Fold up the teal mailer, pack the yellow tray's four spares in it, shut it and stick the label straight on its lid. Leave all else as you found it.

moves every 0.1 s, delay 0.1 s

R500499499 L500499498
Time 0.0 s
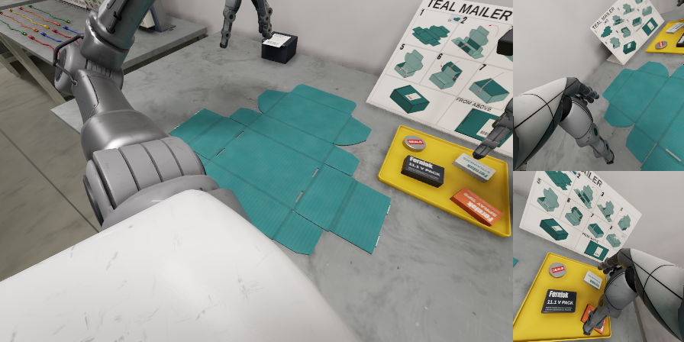C553 R613567322500600500583500556104t509490633i525612635m507613635r489613631e628527229 L496551393500600500417500444104t509510633i525388635m507387635r489387631e411557358 E556552

R500498498 L500497498
R500494498e500496501 L500494499e500495500
R500489498e500491501 L499489499e500490500
R499485499e499486502 L499484498e500485500
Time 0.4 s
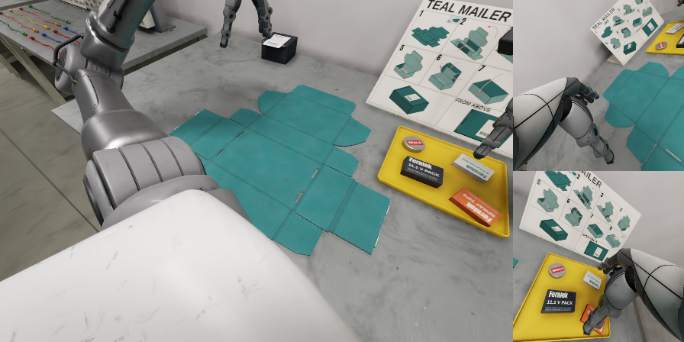C553 R613567322500600500583500556104t509490633i525612635m507613635r489613631e628527229 L496551393500600500417500444104t509510633i525388635m507387635r489387631e411557358 E556552

R499481499e499483502 L499480498e500481500
R500476499e499479501 L500476498e501477501
R500474498e499478501 L500474498e502476502
R500476498e499480501 L500476498e501478501
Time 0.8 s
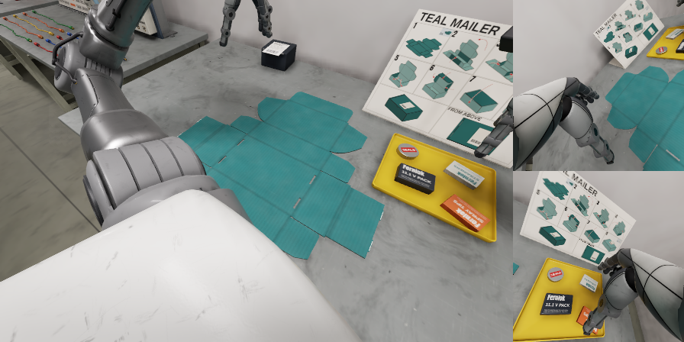C553 R613566322500600500583500556104t509490633i525612635m507613635r489613631e628526229 L496549393500600500417500444104t509510633i525388635m507387635r489387631e412556358 E556552

R500480498e500482502 L500480499e500480500
R499479499e500481502 L499479499e500480500
R499478499e500479502 L499477499e500478500
R500475498e499477501 L500475498e500476500
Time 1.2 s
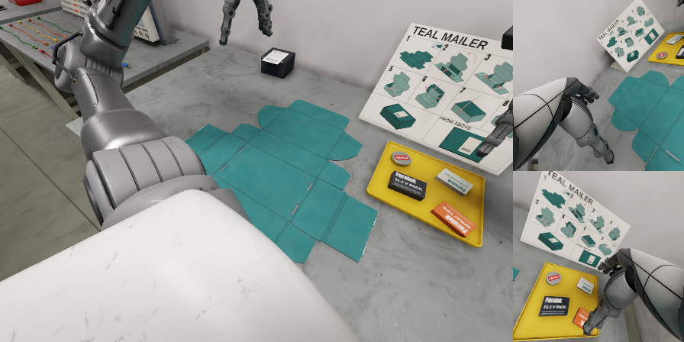C553 R613566322500600500583500556104t509490633i525612635m507613635r489613631e628526229 L496549393500600500417500444104t509510633i525388635m507387635r489387631e412556358 E556552

R500479498e499480501 L500479498e500479500
R500481498e499483502 L500480498e500481500
R499483499e500484502 L499482499e500483500
R499480499e500481502 L499480499e500480500
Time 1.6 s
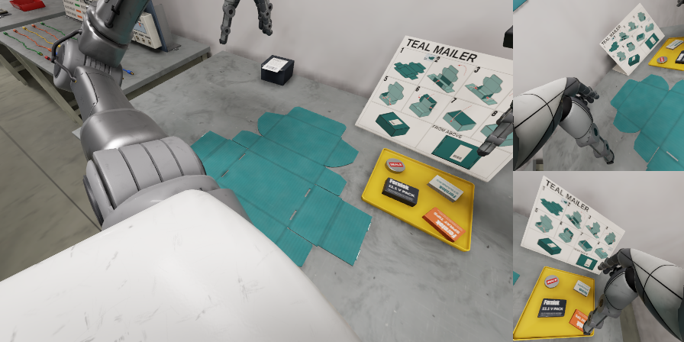C553 R613565322500600500583500556104t509490633i525612635m507613635r489613631e628526229 L496549393500600500417500444104t509510633i525388635m507387635r489387631e412556358 E556552

R499476499e499478502 L500476498e500477500
R500476498e499479501 L500476497e501477501
R500480498e500482501 L500480498e501481500
R500481498e500482501 L500480499e500481500
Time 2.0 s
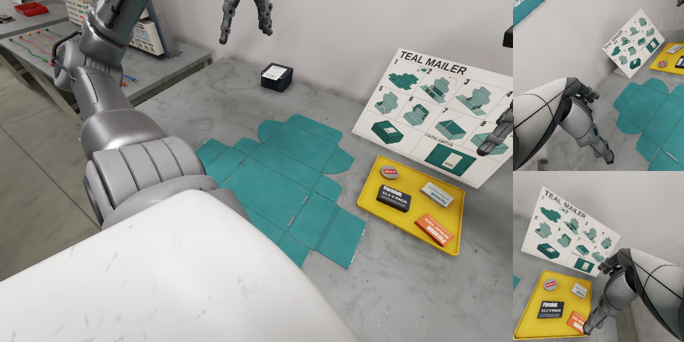C553 R613565322500600500583500556104t509490633i525612635m507613635r489613631e628526229 L496549393500600500417500444104t509510633i525388635m507387635r489387631e412556358 E556552

R500479499e500480502 L500478499e500479500
R500478498e500479502 L499478498e500478500
R499477498e500478502 L499477498e500477500
R499475498e499478502 L499476498e500476500
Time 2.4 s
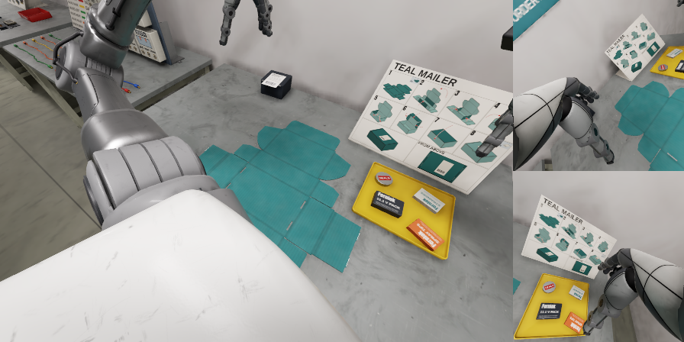C553 R613566322500600500583500556104t509490633i525612635m507613635r489613631e628526229 L496549393500600500417500444104t509510633i525388635m507387635r489387631e412556358 E556552

R500476498e499479502 L500476498e500477500
R500478498e499480502 L500478498e500478500
R500480499e499481502 L500479498e500479500
R499480499e499482502 L499480498e500480500
